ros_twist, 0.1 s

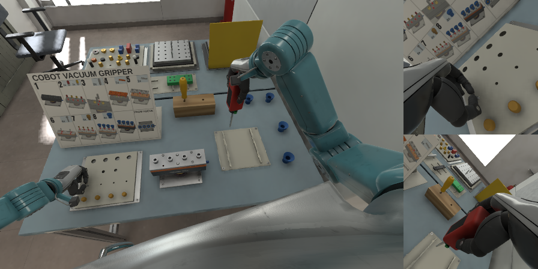R 439 -238 297, 0 0 -100, 100 -4 0, 35, tips 16 21 124, 25 71 125, 7 71 125. L 422 315 27, 0 0 -100, -98 17 0, 0, tips 17 -35 107, 19 -54 109, 7 -44 74. Base. Head -17 56. Camera 88 -21 672, 53 -17 -83, -30 -96 0

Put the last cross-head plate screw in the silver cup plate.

right_twist: {linear: {x: 0.000, y: 0.000, z: 0.000}, angular: {x: 0.00, y: 0.00, z: 0.00}}
right_gripper: {position: 0.021}
right_thumb: {thumb_x: 0.000, thumb_y: 0.000, thumb_z: 0.000}
right_index: {index_x: 0.000, index_y: 0.000, index_z: 0.000}
right_middle: {middle_x: 0.000, middle_y: 0.000, middle_z: 0.000}
left_twist: {linear: {x: 0.003, y: 0.003, z: 0.012}, angular: {x: 0.00, y: 0.00, z: 0.00}}
left_gripper: {position: 0.000}
left_thumb: {thumb_x: -0.001, thumb_y: 0.016, thumb_z: -0.011}
left_index: {index_x: -0.004, index_y: -0.012, index_z: -0.011}
left_middle: {middle_x: 0.000, middle_y: 0.000, middle_z: -0.011}
cmd_vel: {linear: {x: 0.000, y: 0.000}, angular: {z: 0.00}}
head: {pan: 0.00, tilt: 0.00}
